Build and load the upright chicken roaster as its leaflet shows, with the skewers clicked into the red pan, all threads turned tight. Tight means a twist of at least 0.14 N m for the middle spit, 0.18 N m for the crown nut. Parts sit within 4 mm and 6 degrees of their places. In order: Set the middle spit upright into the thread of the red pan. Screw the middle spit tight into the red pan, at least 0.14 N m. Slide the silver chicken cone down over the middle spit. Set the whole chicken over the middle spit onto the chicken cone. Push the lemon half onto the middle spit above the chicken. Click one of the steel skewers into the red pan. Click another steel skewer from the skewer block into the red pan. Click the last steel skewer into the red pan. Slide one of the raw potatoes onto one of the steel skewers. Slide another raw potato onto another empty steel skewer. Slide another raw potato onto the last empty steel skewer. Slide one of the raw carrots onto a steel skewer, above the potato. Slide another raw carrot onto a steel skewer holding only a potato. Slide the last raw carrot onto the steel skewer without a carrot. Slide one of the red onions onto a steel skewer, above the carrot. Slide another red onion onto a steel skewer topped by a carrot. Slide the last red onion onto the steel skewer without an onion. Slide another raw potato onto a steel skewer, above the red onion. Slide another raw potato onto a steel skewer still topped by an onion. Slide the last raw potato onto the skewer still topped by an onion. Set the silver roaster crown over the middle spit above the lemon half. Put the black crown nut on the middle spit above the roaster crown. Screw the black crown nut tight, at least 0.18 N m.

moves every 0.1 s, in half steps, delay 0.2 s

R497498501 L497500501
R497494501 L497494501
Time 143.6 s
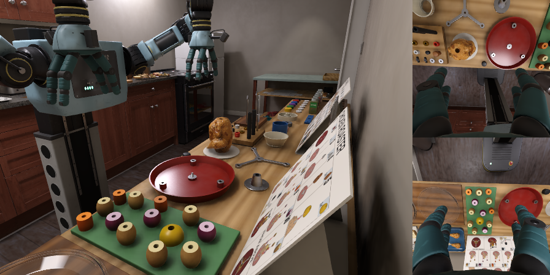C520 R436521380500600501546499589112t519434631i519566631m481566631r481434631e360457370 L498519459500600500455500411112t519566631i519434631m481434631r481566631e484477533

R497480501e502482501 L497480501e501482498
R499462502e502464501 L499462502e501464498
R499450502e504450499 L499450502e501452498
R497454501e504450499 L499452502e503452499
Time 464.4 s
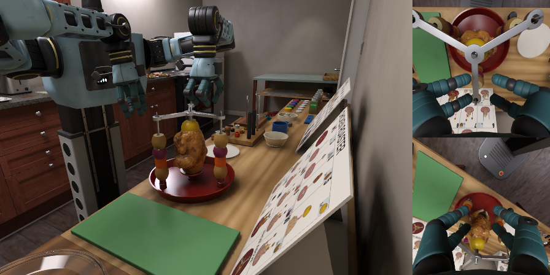C520 R450542428514599499501501600040t518472631i519528631m481528631r481472631e417483361 L502535420500600500549500587028t519522609i519478609m481478609r481522609e517489497

R574596607502552501500 L585480630
R577600600502550501500 L585480630
R576600597503548499500 L583480629
R572600591503546499500 L583482629e475512606
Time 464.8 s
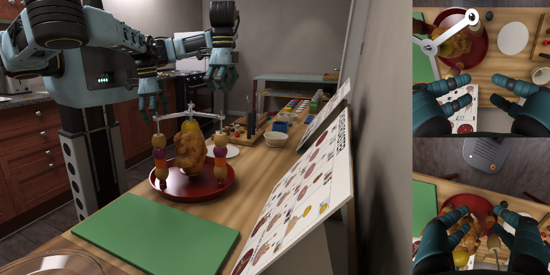C520 R462556448510599495533501594040t518472631i519528631m481528631r481471631e437488381 L517531441499600499549501587028t519522609i519478609m481478609r481522609e518491519

R563596580503542499500 L582482627e470510596
R546588557503532499500 L572484613
R528576535503520497500 L560486594
R514554515e504548518 L537490558
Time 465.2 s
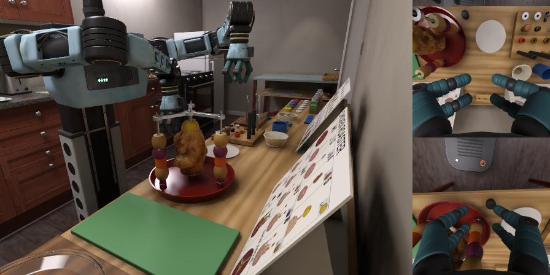C520 R474573463507599493557502582040t518472631i519528631m481528631r481471631e446499398 L531528463499600499549501587028t519522609i519478609m481478609r481522609e513493536

R504532506e501540509
Re499530502 L502496505501500498500
hold
R497502501 L497500501
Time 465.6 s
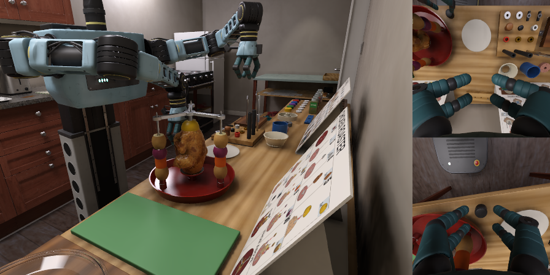C520 R477582466508599493562501579040t518472631i519528631m481528631r481471631e447506401 L538526473499600500549501587028t519522609i519478609m481478609r481522609e511493541

hold
hold
hold
hold
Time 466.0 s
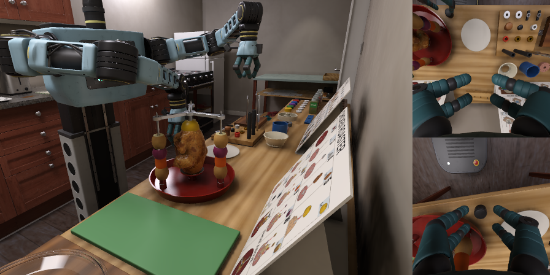C520 R477583466508599493561500579040t518472631i519528631m481528631r481471631e446506401 L538526473500600499549501587028t519522609i519478609m481478609r481522609e511493541

hold
hold
R497500497 L497498497
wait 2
R496498499 L496498499
hold
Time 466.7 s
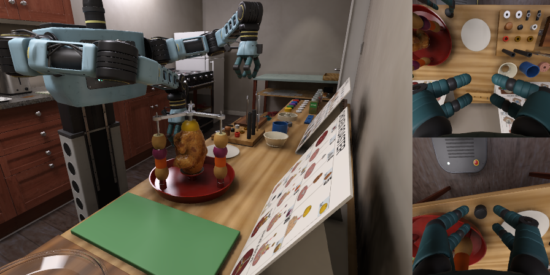C520 R477583466508599493561500579040t518472631i519528631m481528631r481471631e446506401 L538526472500600500549501587028t519522609i519478609m481478609r481522609e511493541

hold
R493526502500502500500
R490552503e497546508
R490566503e492566504
R493560502e489568500
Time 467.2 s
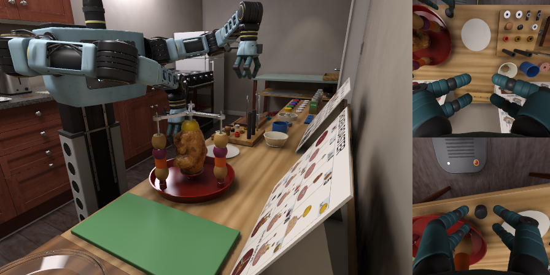C520 R477585466508599493562500579040t518472631i519528631m481528631r481471631e446509401 L538526472500600500549501587028t519522609i519478609m481478609r481522609e511493540

R496538501e491548501
hold
R498504499
hold
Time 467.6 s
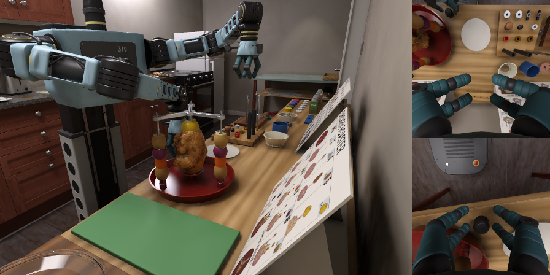C520 R476594466508599493562500578040t518472631i519528631m481528631r481471631e445518401 L538526472500600500549501587028t519522609i519478609m481478609r481522609e511494540

hold
Rt500506500i500495500m500496501r500504501
hold
Rm500496501r500504501
Rm500495501r500505501
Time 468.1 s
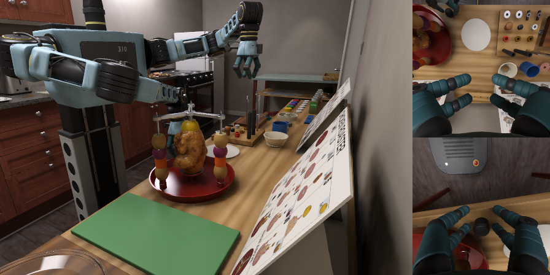C520 R476595466508599493562500578033t518476631i519525631m481526632r481474632e445518401 L538526472500600500549501587028t519522609i519478609m481478609r481522609e511494540

Ri500499500m500494500r500506500
Rm500494500r500506500
Rm500493499r500507499
Rm500493499r500507499
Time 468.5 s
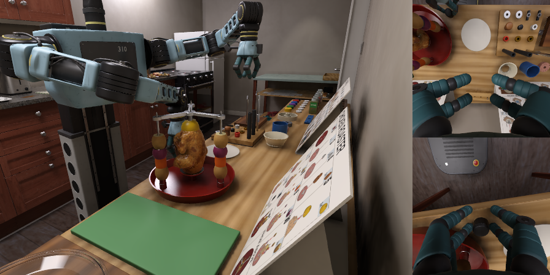C520 R476594466508599493562500578030t518478631i519523631m481522632r481478632e445518401 L538526472500600500549501587028t519522609i519478609m481478609r481522609e511494540

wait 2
R496466499500498500500
R493432495500490500500
R488398485500468500500
R482382474500444500500
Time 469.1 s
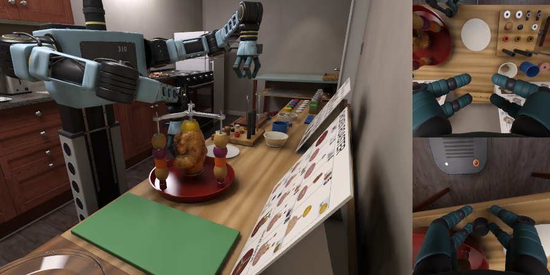C520 R476592466508599494562500579029t518478631i519523631m481521633r481478633e445516400 L538526472500600500549501587028t519522609i519478609m481478609r481522609e511494540

R475370463500422500500
R470364458497408501500
R468362453497400501500
R466362452497396501500
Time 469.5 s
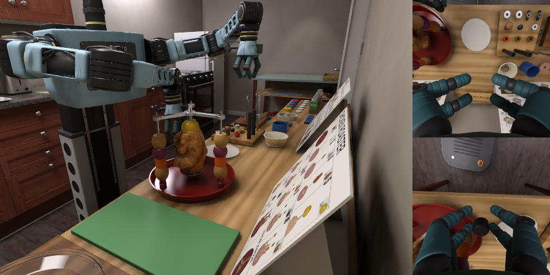C520 R473572462510599497532499595029t518478631i519523631m481521633r481479633e443506390 L538526472500600499549501587028t519522609i519478609m481478609r481522609e511494540

R467364450498394499500
R467364450497394501500e461446442
R473372444497394501500
R479384435497394501500
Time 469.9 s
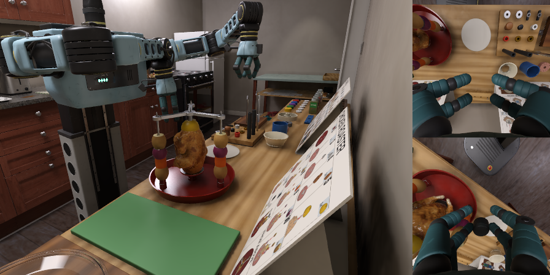C520 R468548454511599503473500596029t518478631i519523631m481521633r481479633e437496378 L538526472500600499549501587028t519522609i519478609m481478609r481522609e511494540

R491410418499394502500
R505436402499394502500
R529464389497394501500e456510450
R553484387497394501500e461498461
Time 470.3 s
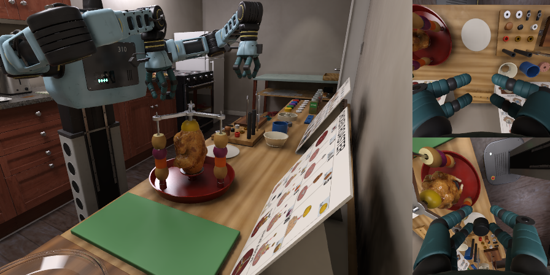C520 R466530443507599509422500562029t518478631i519523631m481521633r481479633e430494369 L538526473500600499549501587028t519522609i519478609m481478609r481522609e511494540

R579494397498394499500e486498486
R597498411498396499500e511502510
R596500432498410499500e529506527
R582500448498428499500e533500533
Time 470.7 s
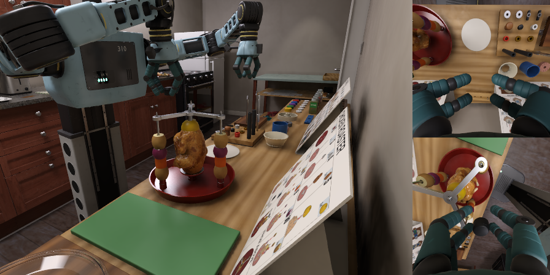C520 R475527424500599511400500504029t518478631i519523631m481521633r481479633e426494365 L538526472500600500549500587028t519522609i519478609m481478609r481522609e511494541

R554502468498454499500e523498525
R528500480499472497500
R510500491
hold
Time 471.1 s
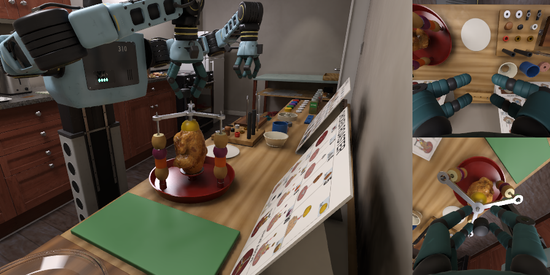C520 R489527416495599510406499465029t518478631i519523631m481521633r481479633e430494369 L538526472500600500549501587028t519522609i519478609m481478609r481522609e511494541

hold
hold
hold
hold
hold
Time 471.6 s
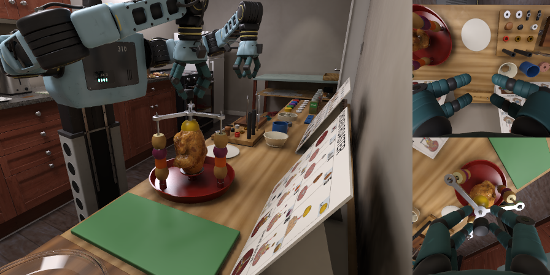C520 R490527415496599509408500462029t518478631i519523631m481521633r481479633e430494370 L538526472500600500549501587028t519522609i519478609m481478609r481522609e511494541

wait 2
R498504499
R498510499
R500516500
R500520500
R499520497
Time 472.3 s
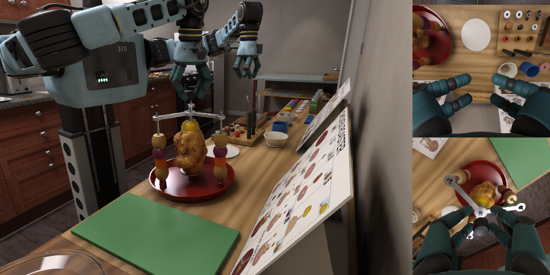C520 R490528415496599509408500462029t518478631i519523631m481521633r481479633e430495369 L538526472500600500549501587028t519522609i519478609m481478609r481522609e511494541

R499518497
R496514499
R498512499
R496510501
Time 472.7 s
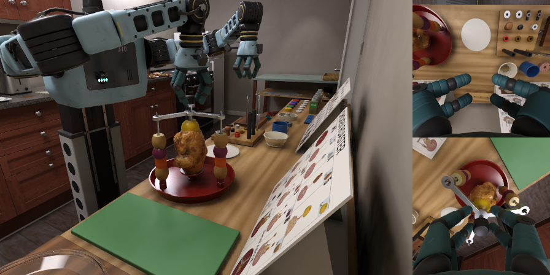C520 R490532415496599510408500462029t518478631i519523631m481521633r481479633e430496369 L538526472500600500549501587028t519522609i519478609m481478609r481522609e511494541

R498510499
R496510501
R496510499
R496510501
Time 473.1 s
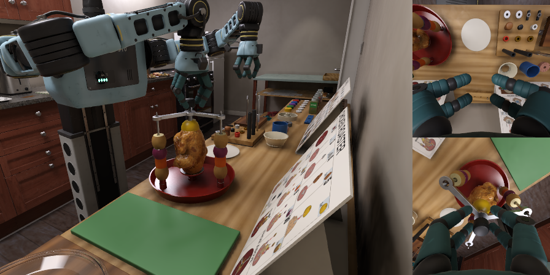C520 R490534415496599509408500462029t518478631i519523631m481521633r481479633e430497369 L538526472500600500549501587028t519522609i519478609m481478609r481522609e511494541

R496510499
R498508499
hold
R497502501
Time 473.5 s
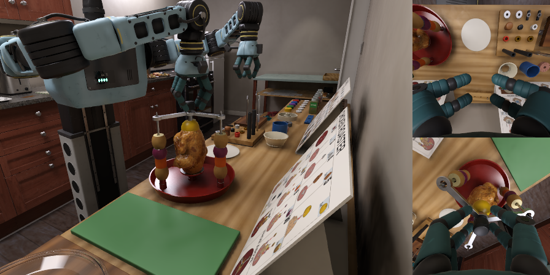C520 R490536415496599510408500462029t518478631i519523631m481521633r481479633e430498369 L538526472500600500549501587028t519522609i519478609m481478609r481522609e511494541

hold
hold
R492500499500526500500
R486500497500558500500
R480500497501594498500e478496477
